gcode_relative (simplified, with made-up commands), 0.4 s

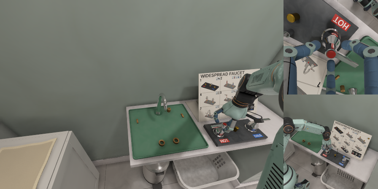R 363 -288 97, 0 0 -100, -4 100 0, 46, tips 0 -31 147, 27 16 146, -26 15 146. Base. Camera 59 196 604, 77 -12 -63, -16 -99 0

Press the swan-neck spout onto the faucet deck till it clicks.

G91 G1 X0.0 Y0.0 Z13.5 A0.0 B0.0 C0.0 S46.6
